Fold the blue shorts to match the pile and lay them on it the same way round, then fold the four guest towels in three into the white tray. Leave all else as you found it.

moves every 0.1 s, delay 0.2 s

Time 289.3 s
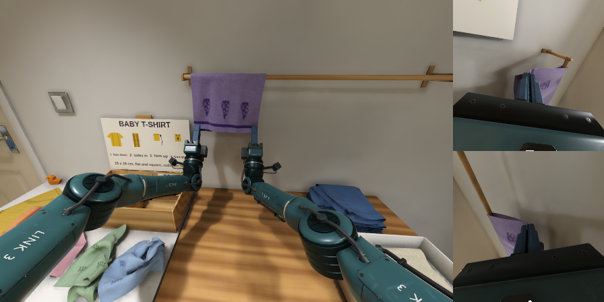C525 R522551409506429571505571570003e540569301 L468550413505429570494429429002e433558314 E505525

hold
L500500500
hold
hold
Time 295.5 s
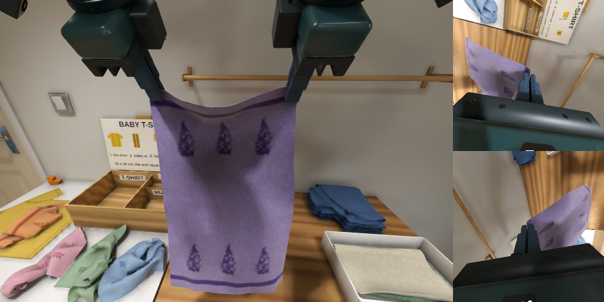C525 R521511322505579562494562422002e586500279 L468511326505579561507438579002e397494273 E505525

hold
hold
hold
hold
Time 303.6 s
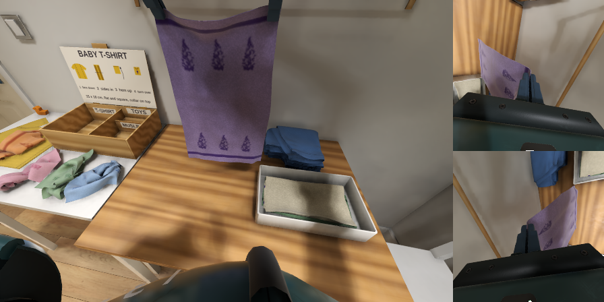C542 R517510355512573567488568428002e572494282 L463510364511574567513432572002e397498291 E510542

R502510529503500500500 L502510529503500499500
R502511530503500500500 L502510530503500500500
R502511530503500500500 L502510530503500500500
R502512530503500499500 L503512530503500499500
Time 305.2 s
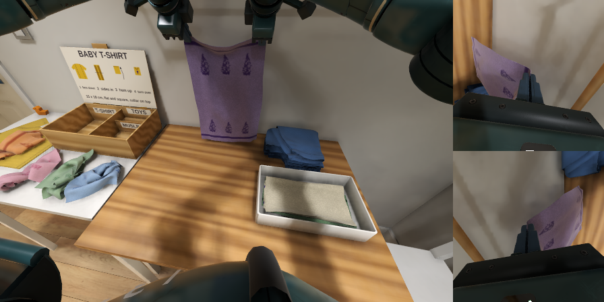C542 R521526394513564575489576437002e557511295 L467526404513564575511424564002e411508307 E510542

hold
hold
hold
R500501500 L500501500
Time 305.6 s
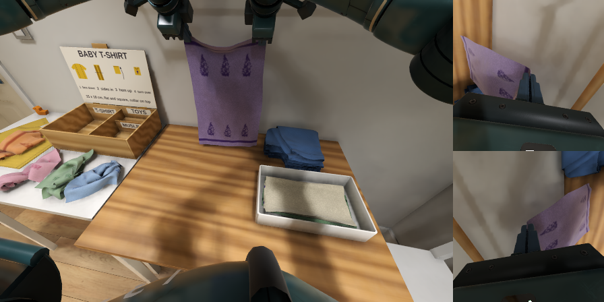C542 R521526394513565575489576436002e557511295 L467526404513564575511424564002e411508307 E510542

R500505499 L500505500
R500509499 L500509499499500500500
R500511498499500500500 L500512498
R499511496 L499511496499500500500
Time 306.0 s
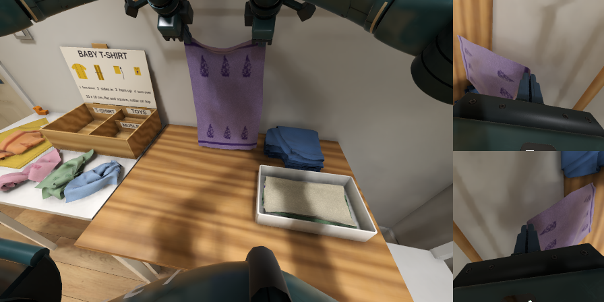C542 R521528394513564575489576436002e558511295 L467528403513565575511424564002e411508307 E510542

R498509490498500501500 L498510490498500501500
R497507483497500501500e512495497 L496508483497500501500e490496493
R496507476496500501500e515492495 L496507476496500501500
R495508473496500500500 L495508473496500500500
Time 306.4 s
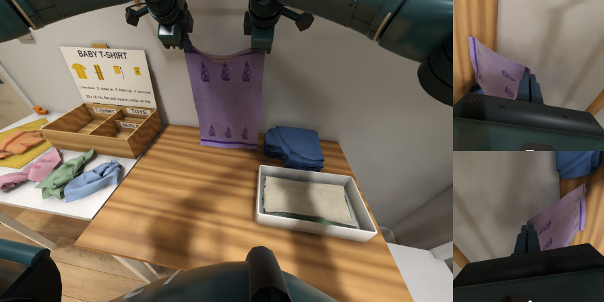C542 R520532390513567573488574434002e562511295 L466532399513567573512426566002e408509305 E510542

R495513474495500501500 L495513474495500501500
R496518477494500501500 L495518477494500501500
R497523479494500501500 L496523478494500501500
R496526478494500501500 L497526478494500501500
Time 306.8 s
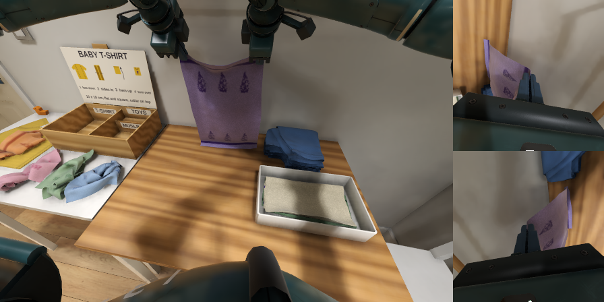C542 R518537379512572569487570430002e568510294 L464537389512572569512430571002e401509302 E510542

R496529475492500501500 L496528476493500501500
R495530472491500502500 L495530473491500501500
R494531471491500502500e509506500 L495532470491500502500e489505494
R494533469491500501500e508506500 L494533468491500502500e489505493
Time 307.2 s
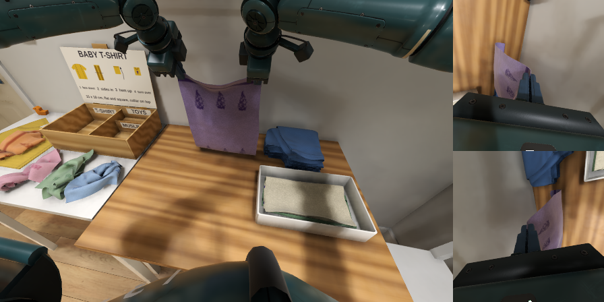C542 R516549369511578561486562423002e573514294 L462549379511578561513438577002e396512300 E510542

R494534467491500501500e508509501 L494534467491500502500e488507493
R494535467490500502500e508511501 L494535467490500501500e489509495
R494536466490500502500 L494536466490500502500
R494535466491500501500 L494536466491500502500
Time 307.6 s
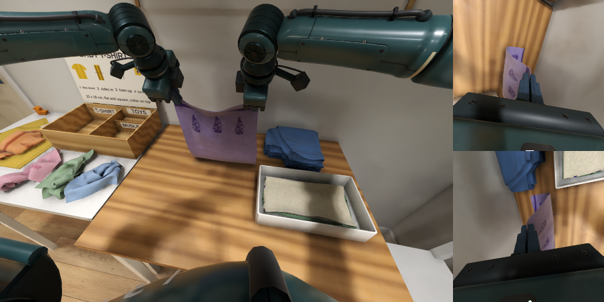C542 R514563356509586551485551415002e576517294 L460563365509586550514449585002e391515297 E510542

R494536465491500501500 L494536465491500502500
R494536466491500502500 L494535466491500501500
R494538464491500502500 L494537464491500501500
R493536465492500502500 L494537464492500501500e492510495
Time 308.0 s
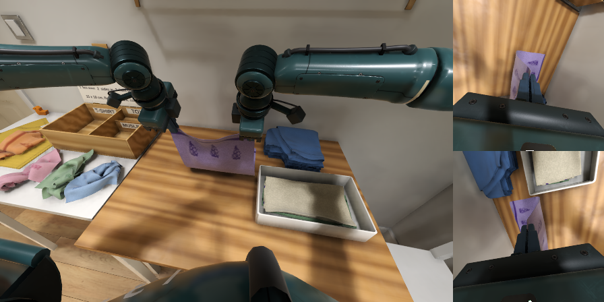C542 R511579341507592539484540410002e578523295 L457579350507592539515460591002e387520295 E510542

R493537464491500501500e500515503 L493538464491500502500e493509496
R494537464491500501500e499515503 L494536465491501502500e493509497
R494536465491500502500 L494535465491500501500
R494535466492500502500 L494535465492500501500
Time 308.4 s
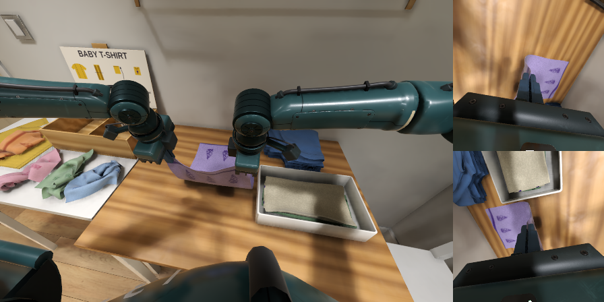C542 R509594326505596528484528406002e579530296 L455594336505596528516472595002e384524293 E510542

R493536465493500501500 L494536465493500501500
R493536465495500501500 L494536465494500501500
R493537465495500501500 L494536465495500501500e495523498
R494536466495500501500 L494535466495500501500
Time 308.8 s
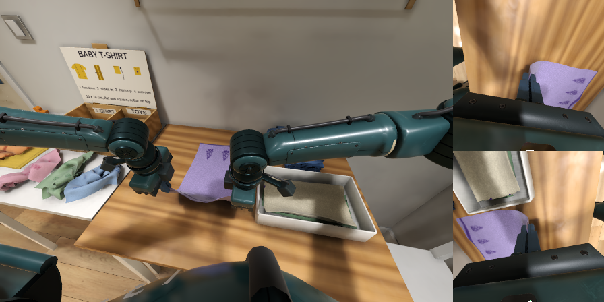C542 R506609312503598518483519403002e578539298 L452609321503598518517482597002e382531293 E510542

R495531470495500501500 L495531471495500501500e494524497
R496526475495500501500 L496527476496500500500
R497522481 L497522481497500500500
R497518487 L498517486
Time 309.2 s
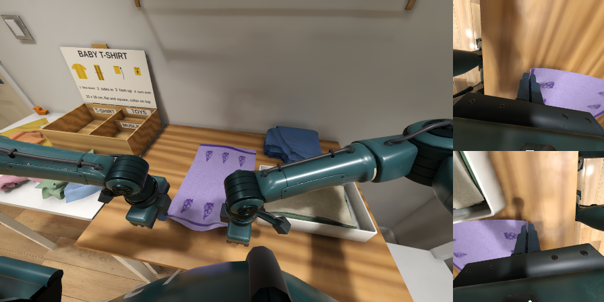C542 R504623299502599512483512402002e575548298 L450623308502599511517488598002e380541292 E510542

R498513492 L498512491
R499509494 L499509494
R500505497 L499506497
R500502499
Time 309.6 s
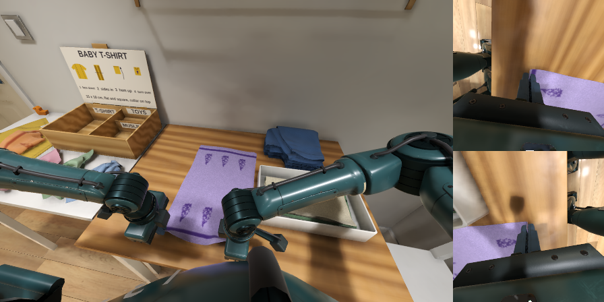C542 R503629295502599511483511402002e573552298 L449629304502599510517490598002e380543291 E510542

hold
hold
R500501498499500500510e499496501 L500499499500500500508
R499501496499500500518e498498501 L500499497500500500518
R499500496 L499499497499500500500
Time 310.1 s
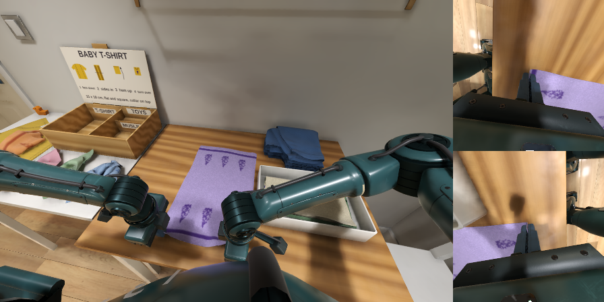C542 R503629294502599511483511402002e573552298 L449629304502599510517490598002e380544291 E510542

R499499498499500500517 L499499498499500500515
R500498499 L500498499
R500496499499500501508 L501497498499500501508
R500489500499500501500 L500489499498500501500
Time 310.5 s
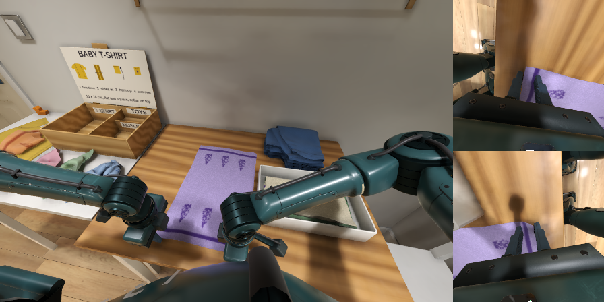C542 R503629293502600509483509402030e573552299 L449629303502600509517491598030e379544291 E510542

R501481501498500500507 L500481501498500500507
R501474502497500500500 L500475502498500500500
R501472504 L500474504498500501500
R501477507498500500500 L501478507498500501500
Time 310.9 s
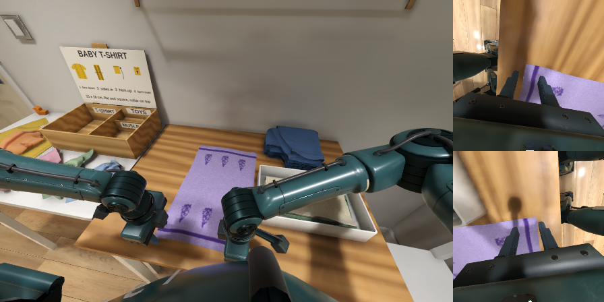C542 R503623293501600507483507402044e575548298 L449623303502600507517493598044e378541290 E510542

R502483511498500500500 L502483511498500501500
R503488517498500501500 L504487517498500500500
R505489524498500501503 L505489523498500500503
R507490530498500500500 L506490530498500500500
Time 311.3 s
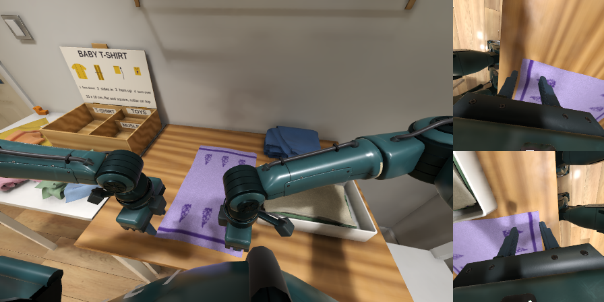C542 R504614297501600504483504402044e577544298 L450614306501600504517496598044e379538290 E510542

R507492534498500500500 L507493534498500501500
R508495538498500500500e502495500 L508495539498500501500
R509497538 L508497539
R506498526499500500500 L505498526499500500500
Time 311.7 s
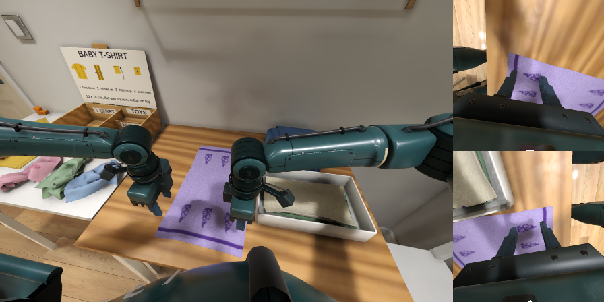C542 R506610310500600501483501402047e579542297 L453610319500600501517499599047e384535297 E510542

hold
hold
hold
R500507500 L501506502501501500500
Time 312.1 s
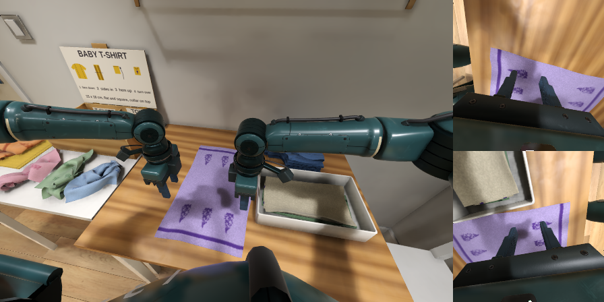C542 R508610318500600499483499402047e579542297 L454610328500600499517501599047e387535299 E510542

R501513501501501500500 L503512504
R501516501500502500500 L504516504500502500500
R501515501500502500500 L503515504
R501515501500502500500 L502515503500502500500
